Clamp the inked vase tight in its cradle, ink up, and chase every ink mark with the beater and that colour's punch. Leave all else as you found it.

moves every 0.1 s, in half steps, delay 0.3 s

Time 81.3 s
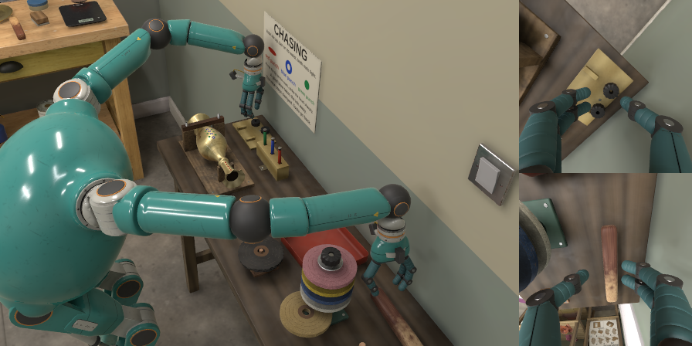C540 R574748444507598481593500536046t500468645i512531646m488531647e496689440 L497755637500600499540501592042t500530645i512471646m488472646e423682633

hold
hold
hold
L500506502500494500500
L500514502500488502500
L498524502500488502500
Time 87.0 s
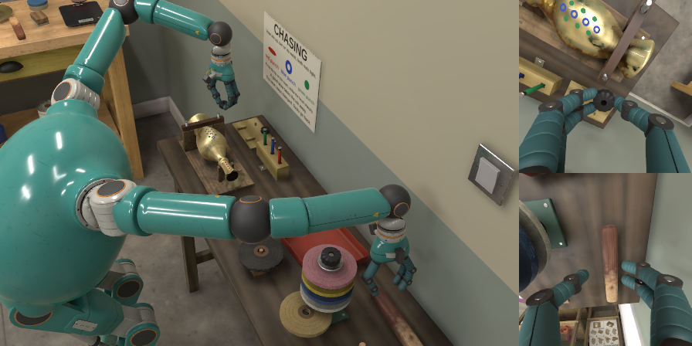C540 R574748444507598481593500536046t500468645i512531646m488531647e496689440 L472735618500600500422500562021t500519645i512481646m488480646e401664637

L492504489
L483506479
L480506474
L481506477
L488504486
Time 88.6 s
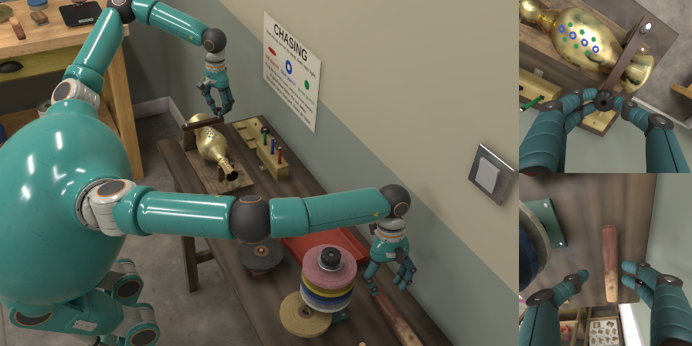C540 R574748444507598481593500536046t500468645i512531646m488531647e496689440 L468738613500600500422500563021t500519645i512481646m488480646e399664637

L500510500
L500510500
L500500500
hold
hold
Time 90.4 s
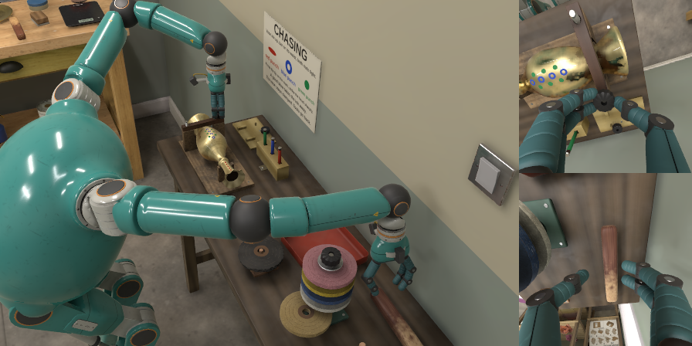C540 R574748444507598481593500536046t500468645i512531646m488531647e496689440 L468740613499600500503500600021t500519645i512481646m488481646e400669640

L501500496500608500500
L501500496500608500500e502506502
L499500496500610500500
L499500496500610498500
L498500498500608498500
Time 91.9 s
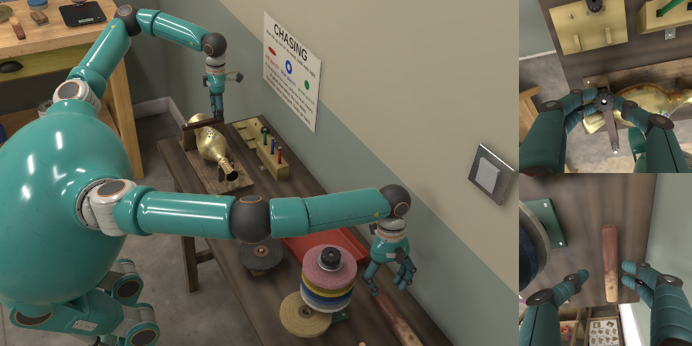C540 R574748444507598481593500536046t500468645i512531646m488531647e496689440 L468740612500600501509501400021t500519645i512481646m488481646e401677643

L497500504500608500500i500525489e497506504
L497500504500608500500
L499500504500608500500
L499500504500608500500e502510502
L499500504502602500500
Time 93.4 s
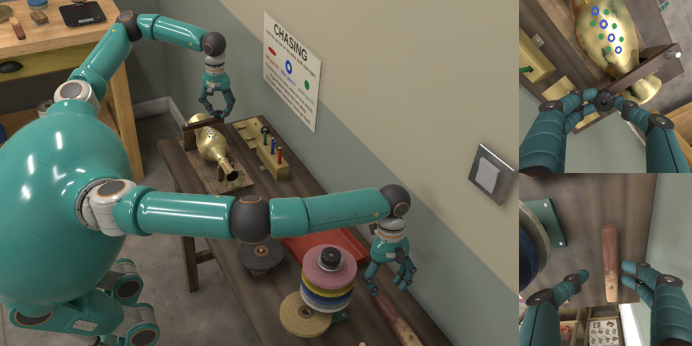C540 R574748444507598481593500536046t500468645i512531646m488531647e496689440 L468740612500600499403500522022t500520645i512481646m488480646e401682645

L498500500500392500500t500508500i500492500m500492500
L500500500500390502500i500491500m500494500e501488496
L500500498500392500500i500494500
L503500496500392500500i500498500
L500502498498390500500e501492496
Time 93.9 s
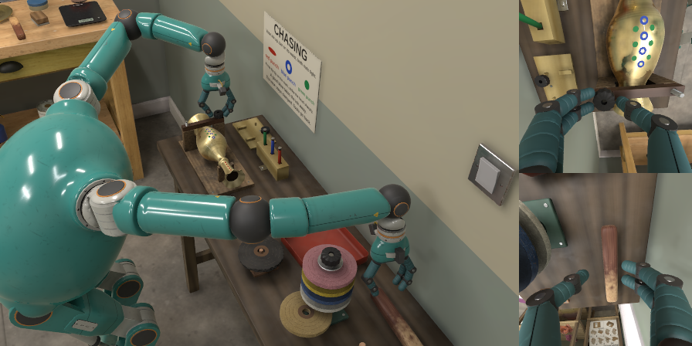C540 R574748444507598481593500536046t500468645i512531646m488531647e496689440 L468740612501600500408501460032t500525645i512476646m488475646e400681645

L502500498498390500500
L502498498500392500500
L502500498500392500500e501486494
L502500500500390500500
L500500500500390500500
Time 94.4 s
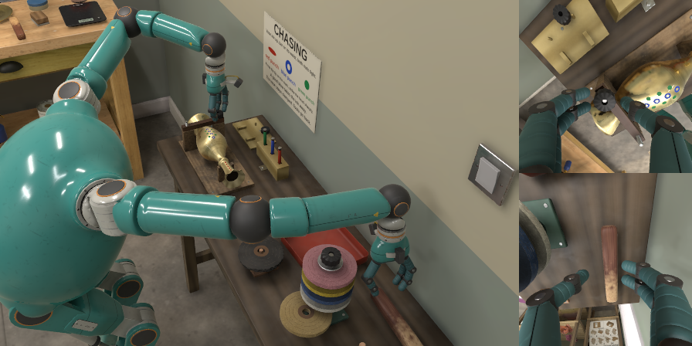C540 R574748444507598481593500536046t500468645i512531646m488531647e496689440 L468740612500600500485500401042t500530645i512470646m488471646e400678644

L500500500500392500500
L502500500500392500500e501488494
L502500500498392500500
L502498500498392500500
L500500502500390500500e499486494
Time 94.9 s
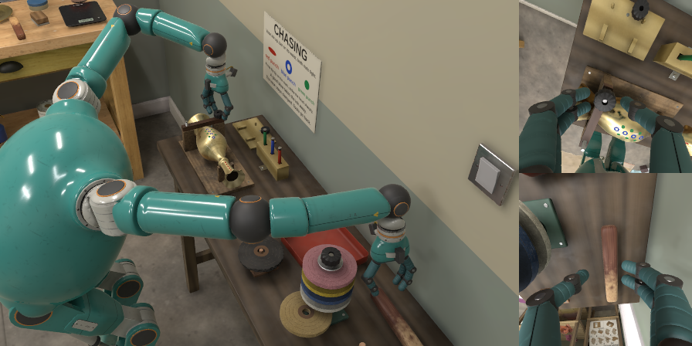C540 R574748444507598481593500536046t500468645i512531646m488531647e496689440 L468740612500600501576500435042t500530645i512470646m488471646e401676643

L500500502500390500500
L500500502500392500500
L500500502500392500500e499488496
L500500502500390500500
L498500500498390500500
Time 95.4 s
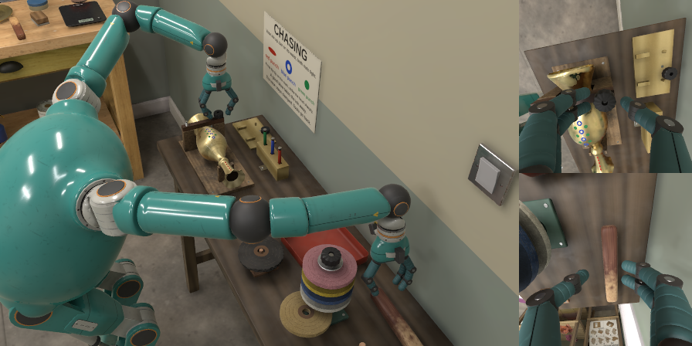C540 R574748444507598481593500536046t500468645i512531646m488531647e496689440 L469740612500600500596500529042t500530645i512470646m488471646e401672641

L498502500498392500500e497488493
L498500500500392500500
L500498500500390500500
L500498500500390500500e497484493
L498500500500392500500
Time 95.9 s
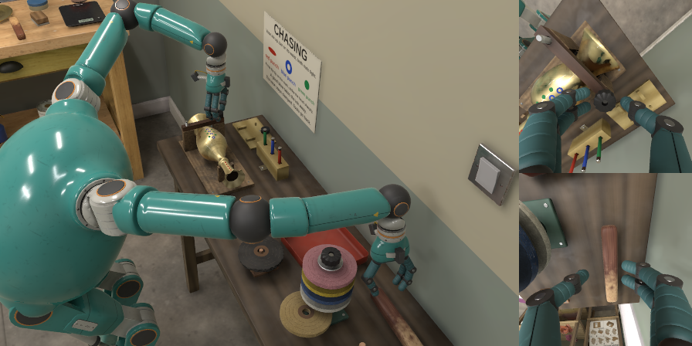C540 R574748444507598481593500536046t500468645i512531646m488531647e496689440 L468740613500600500526500597042t500530645i512470646m488471646e400670640

L498500500500400500500
L498502500500436500500
L500500500500476500500
hold
hold
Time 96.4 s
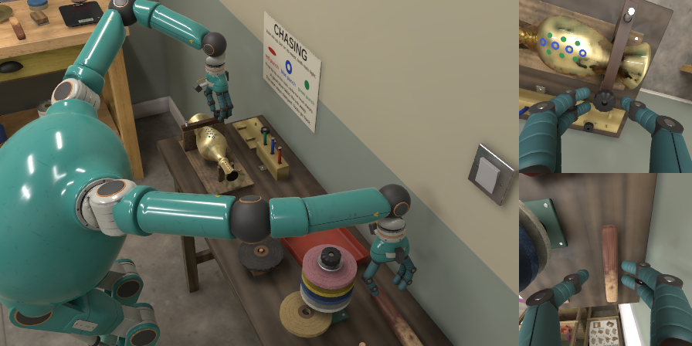C540 R574748444507598481593500536046t500468645i512531646m488531647e496689440 L468740613500600501434500575042t500530645i512470646m488471646e400666638

L500500500500508500500t500493500i500508500m500508500
L500500500500518500500t500489500i500511500m500511500
L500500500500534500500t500489500i500511500m500511500
L500500500500552500500t500497500i500502500m500502500e500502502
L502500500500576500500t500489496i500508497m500509497
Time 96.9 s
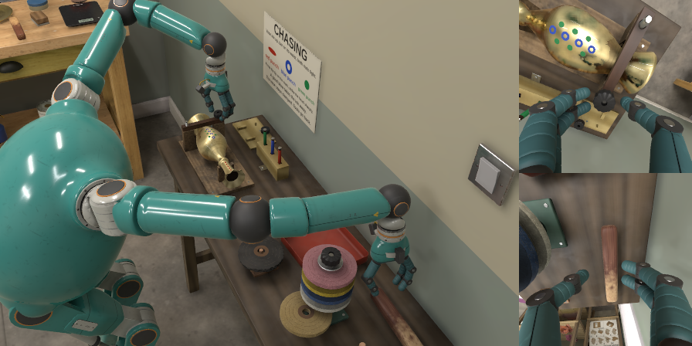C540 R574748444507598481593500536046t500468645i512531646m488531647e496689440 L468740613500600501427499569040t500529645i512472646m488472646e400666638

L502502500500596500500t500477489i500517493m500518493
L502500500500604500500t500470484i500523490m500523490
L502500500500606500500t500472485i500521491e501510504
L502498500500606500500t500473487i500520492m500522491
L500498498500606500500t500478491i500516495m500518494
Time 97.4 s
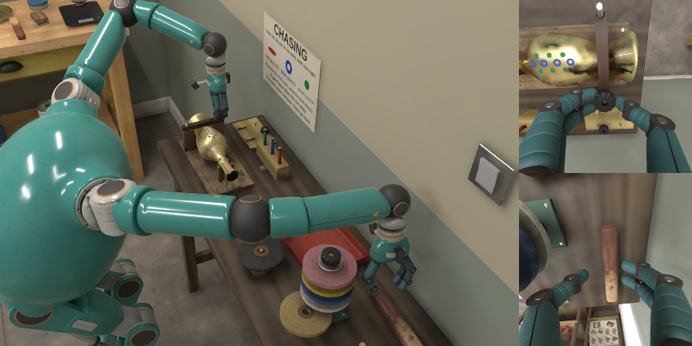C540 R574748444507598481593500536046t500468645i512531646m488531647e496689440 L468740613500600500476500597023t500520645i512481645m488481646e400668639

L500498498500606500500t500476489i500519493m500520492e501510504
L500498498502608500500t500473487i500521492m500523491
L500500498502608498500t500471485i500522491m500524490
L500500498500606500500e499508504
L500498498500606500500
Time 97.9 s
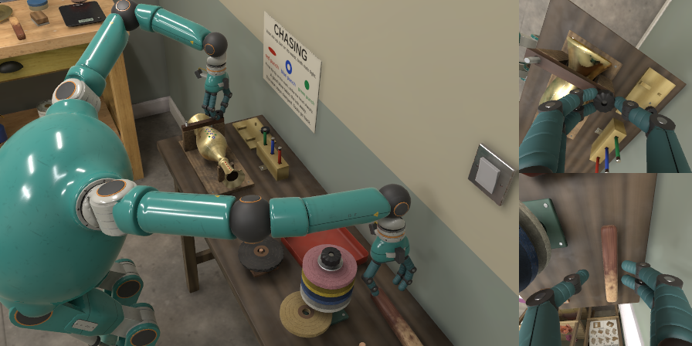C540 R574748444507598481593500536046t500468645i512531646m488531647e496689440 L469740613500600500568500574022t500520644i512481645m488481646e400671641

L500498498500606500500t500473487i500520492m500521491
L498500498500606498500t500472486m500522491e499508504
L498500498500606498500t500471485i500522491m500523490
L498498500500608500500
L498498500500608500500
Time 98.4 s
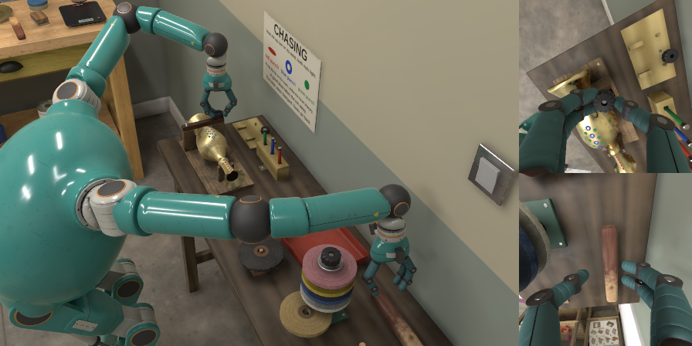C540 R574748444507598481593500536046t500468645i512531646m488531647e496689440 L469740612500600500599500484021t500520644i512482645m488481646e401674642

L498500500500606500500e500504502
L498498500500606500500
L498498500500606500500
L498500500500606498500
L498500502500606498500e497506504
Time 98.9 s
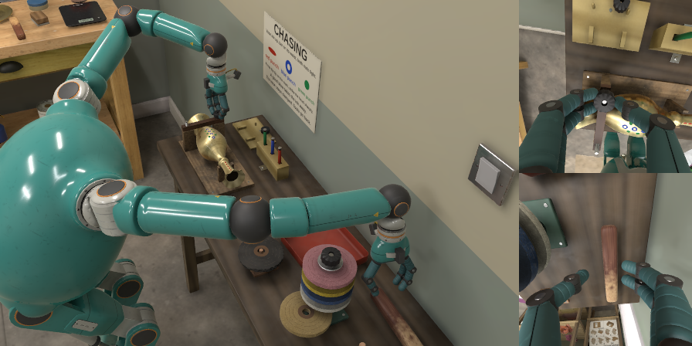C540 R574748444507598481593500536046t500468645i512531646m488531647e496689440 L469741612500600500541500409021t500520644i512482645m488481646e401677643

L498498502500608500500
L498498502502608500500
L498500502500606500500
L498500502500606500500e500506502
L498500502500606500500
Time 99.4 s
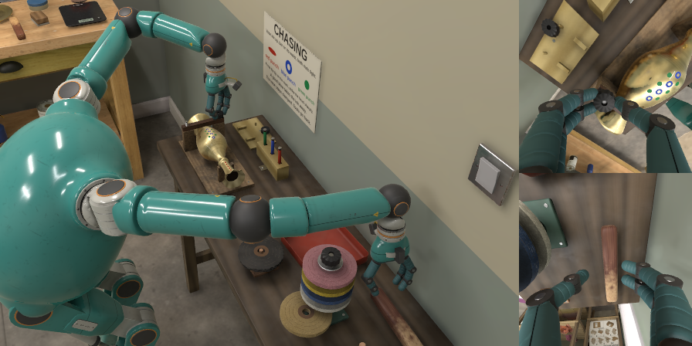C540 R574748444507598481593500536046t500468645i512531646m488531647e496688440 L468741612500600500446500416021t500520644i512482645m488481646e401679644

L500498502500606500500
L500498502500600500500e500506502
L500500502502562500500
L500498502502522500500t500473487i500520492m500522491
Lt500478491i500516495m500518494
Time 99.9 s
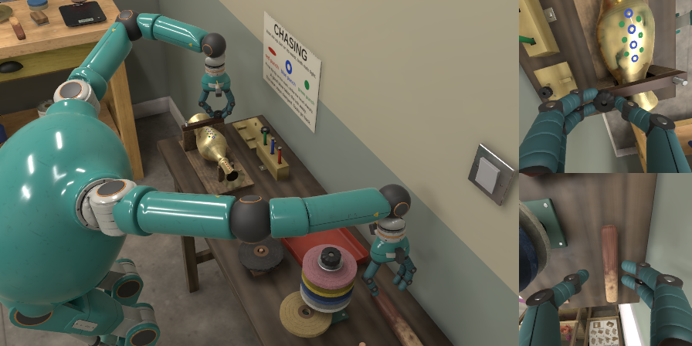C540 R574748444507598481593500536046t500468645i512531646m488531647e496689440 L468741612500600500400500498021t500520644i512482646m488481646e401682645

Lt500475489i500518493m500520492
Lt500480492i500515495m500517494
Lt500493497i500506498m500506498
L500500502500494500500t500501500i500499500m500499500
L500500502500484500500t500502500i500498500m500498500
L500500500500470500500t500503500i500497500m500497500
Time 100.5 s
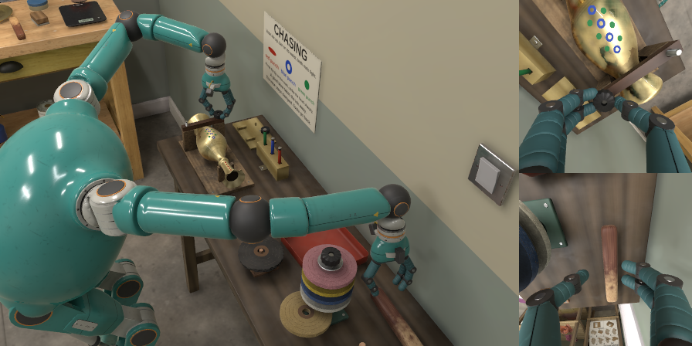C540 R574748444507598481593500536046t500468645i512531646m488531647e496689440 L468741612500600501403500526022t500520644i512481646m488481646e401682645

L500500500500438500500t500504500i500497500m500497500
L500500500498408500500t500507500i500492500m500493500e498492498
L500500498498394500500i500491500
L500500498500392500500i500493500
L500502498500392502500t500502501i500498500e501490496
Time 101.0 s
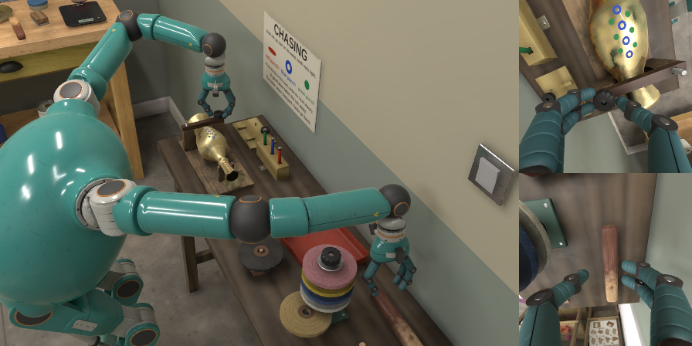C540 R574748444507598481593500536046t500468645i512531646m488531647e496689440 L468741612500600501400500492030t500524645i512477646m488477646e401682645

L500500498500390500500
L502498498500390500500
L502500498498392500500e499488496
L502500500498392500500
L500500500500390500500
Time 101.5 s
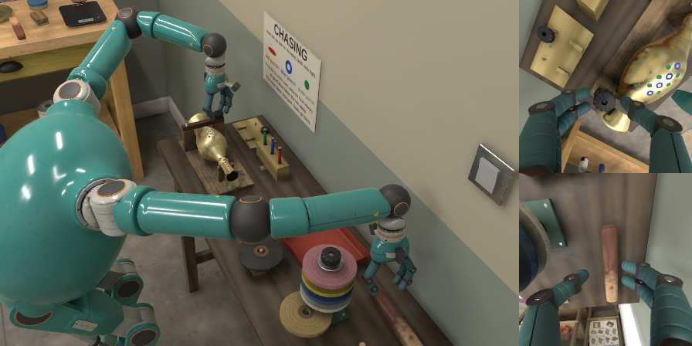C540 R574748444507598481593500536046t500468645i512531646m488531647e496689440 L468741612500600501454500411042t500530645i512470646m488471646e401679644

L500500500500390500500e501490496
L502500500500390500500
L502500500500390500500
L502500500500392500500e501488494
L500500500500392500500
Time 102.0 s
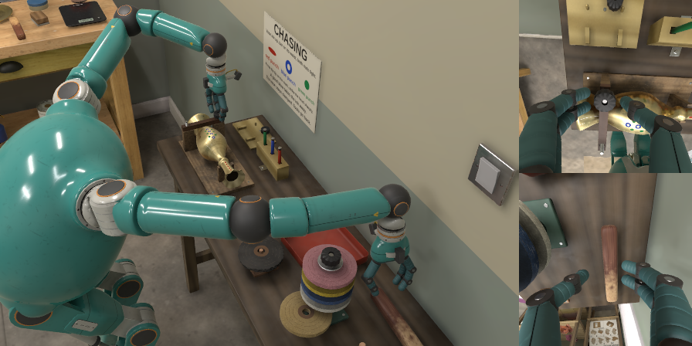C540 R574748444507598481593500536046t500468645i512531646m488531647e496689440 L468740612500600500551500414042t500530646i512471646m488471646e401677643

L500500500500390500500
L500500502500390500500e499488496
L500500502500390500500
L500500500498390500500
L500502502498392500500e499488494
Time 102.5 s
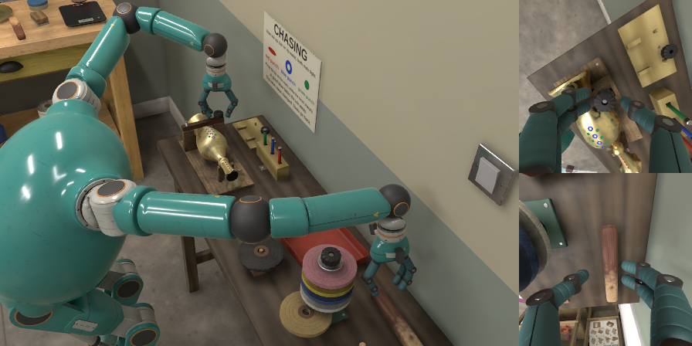C540 R574748444507598481593500536046t500468645i512531646m488531647e496689440 L469741612500600500600500498042t500530646i512471646m488471646e401674642

L500500502500392500500
L498498500500390500500
L498498500500390500500
L498500502500390500500e499484492
L500500500500392500500
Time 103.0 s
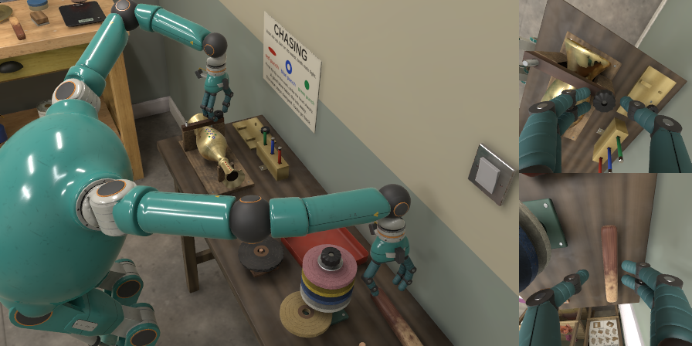C540 R574748444507598481593500536046t500468645i512531646m488531647e496689440 L469741613500600500555500584042t500530646i512471646m488471646e400671641

L500500500498392500500
L498502500498390500500
L498500500500398500500e499484492
L500500500500436500500
L500500500500476500500
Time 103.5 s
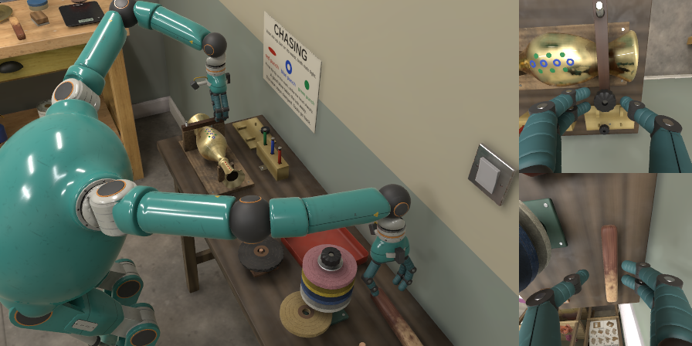C540 R574748444507598481593500536046t500468645i512531646m488531647e496689440 L468741613500600500458500591042t500530646i512471646m488471646e400668639

hold
hold
L500498500500508500500t500495500i500503500m500504500
L500498498500518500500t500488500i500511500m500512500
L500500500500534500500t500488500
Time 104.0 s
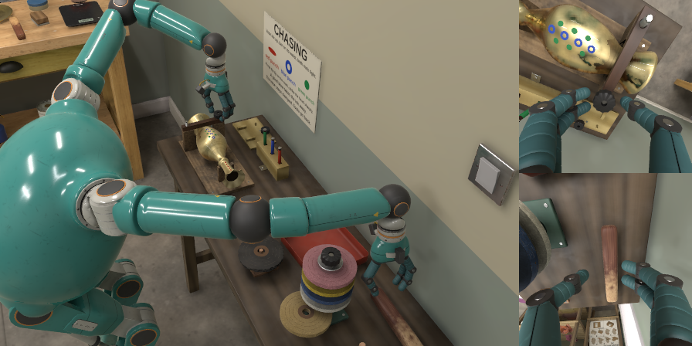C540 R574748444507598481593500536046t500468645i512531646m488531647e496689440 L468741613500600500426500568042t500530646i512471646m488471646e400666638

L500500500500552500500t500494500i500510500m500506500
L502502500500576500500t500500499i500504501m500500499
L502502500500596500500t500492497i500503499m500506498e502508502
L502502502500604500500t500479491i500511495m500515495
L502500500502606500500t500469485i500520491m500523491
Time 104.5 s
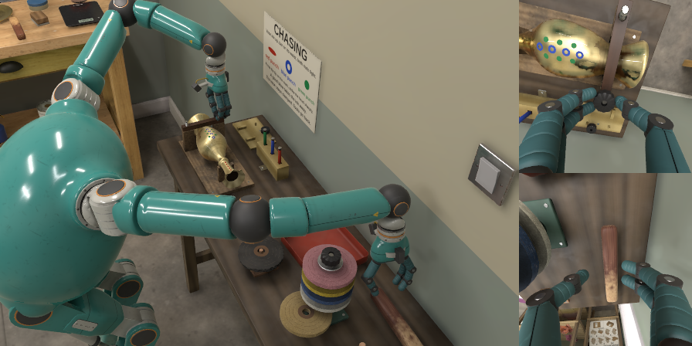C540 R574748444507598481593500536046t500468645i512531646m488531647e496689440 L468740613500600500451500587026t500522646i512480647m488479647e400667639

L502500500500606500500t500467483i500523490m500526490
L502500498500606500500m500526489e503510505
L502500498500606500500
L501500496500606500500
L501500496500606500500e501510504
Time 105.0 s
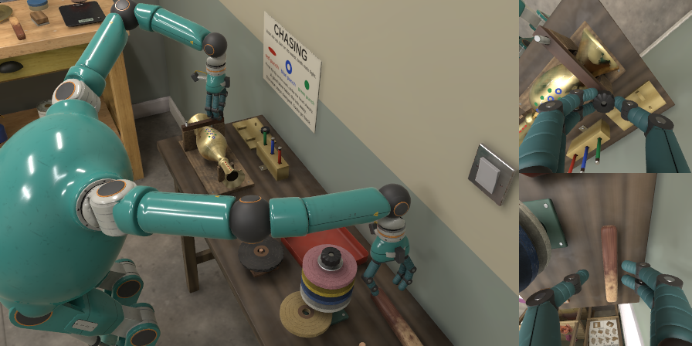C540 R574748444507598481593500536046t500468645i512531646m488531647e496689440 L468741613500600500544500590022t500519645i512481646m488480646e400671641

L501500496500608498500
L499500496500608498500
L499500496500606500500e502506502
L499500496502606500500
L496500497502606500500
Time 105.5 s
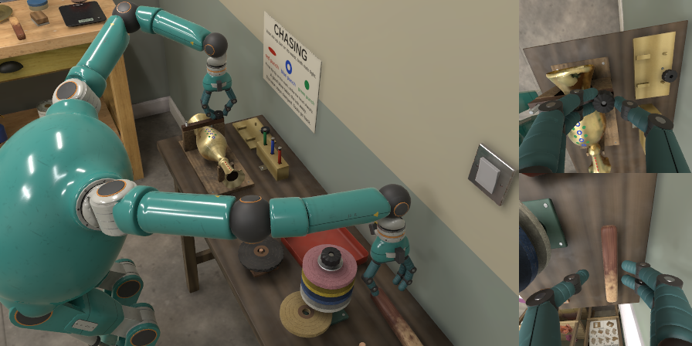C540 R574748444507598481593500536046t500468645i512531646m488531647e496689440 L469741613500600500599500513022t500519645i512481646m488480646e401673642

L496500497500606500500
L496500497500606500500e497506504
L496500499500608500500
L496500499500608500500
L496500499500606500500
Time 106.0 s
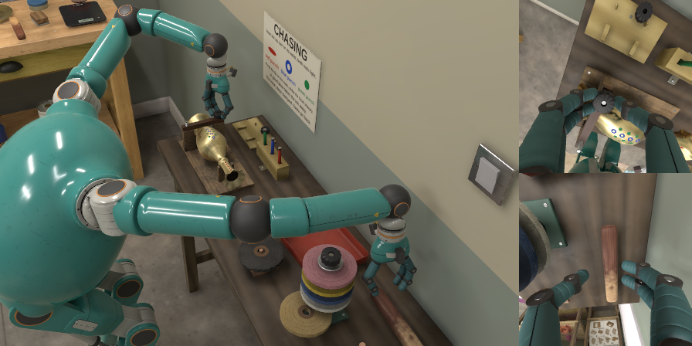C540 R574748444507598481593500536046t500468645i512531646m488531647e496689440 L469741612500600500566500425022t500519645i512482646m488480646e401676643

L496500501502606500500e498502502
L496500501502606500500
L495500503500606500500
L495500503500606500500
L497500504500606500500e497506504
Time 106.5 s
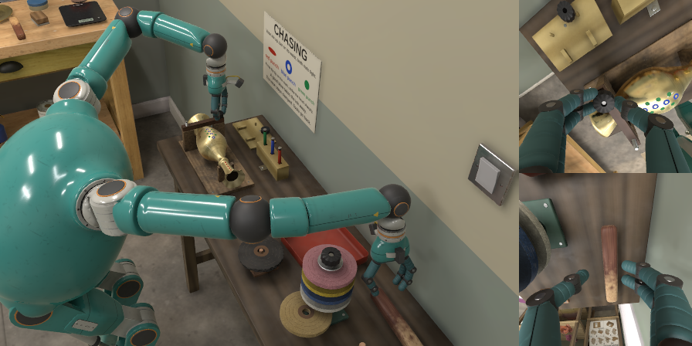C540 R574748444507598481593500536046t500468645i512531646m488531647e496689440 L469741612500600501473501404022t500519645i512481646m488480646e401678644

L497500504500606500500
L499500504500606500500
L499500504502606500500
L499500504502600500500e500502500
L499500504500562500500
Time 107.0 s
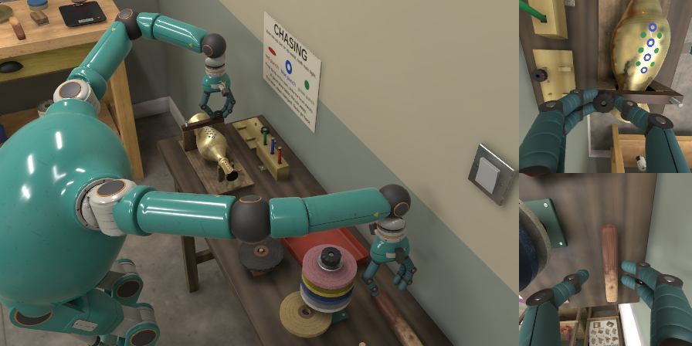C540 R574748444507598481593500536046t500468645i512531646m488531647e496688440 L468741612500600500405500469022t500519645i512481646m488480646e401681645

L501500504500522500500
hold
hold
L500500500500500500500
hold
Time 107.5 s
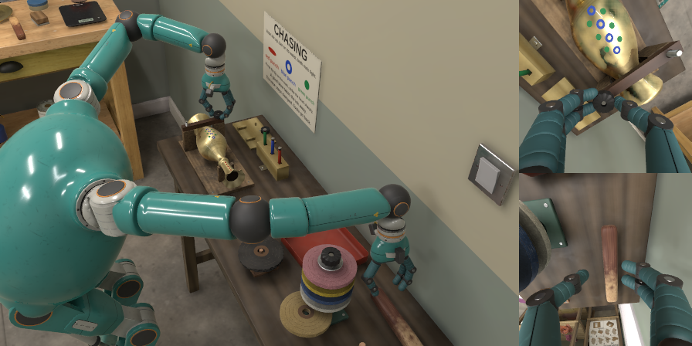C540 R574748444507598481593500536046t500468645i512531646m488531647e496689440 L468741612500600500404500526022t500519645i512481646m488480646e401682645

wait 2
L502500502500496500500t500473487i500519492m500523491
L502500502500494500500t500488496i500508497m500510497
L502500502500486500500t500501500i500499500m500499500
L500500502500470500500t500502500i500498500m500498500
L500500502500438500500t500503500i500497500m500497500
L500500502500408500500t500503500i500497500m500497500
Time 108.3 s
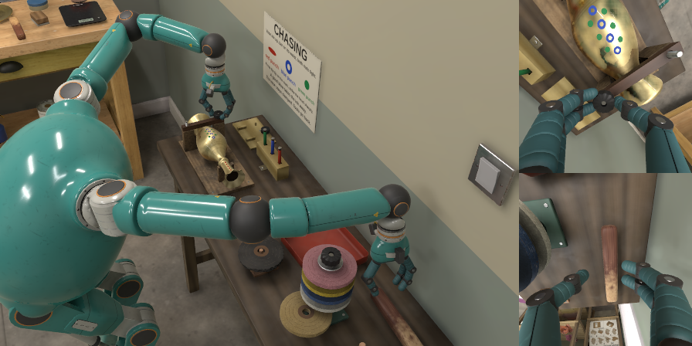C540 R574748444507598481593500536046t500468645i512531646m488531647e496689440 L468741612500600500403500525022t500519645i512481646m488480646e401682645

L500500500500392500500t500508500i500492500m500493500e501490496
L502500500500390500500i500491500m500495500
L502500498498390500500e499486496
L500500498498390500500i500498500
L500500498500390500500
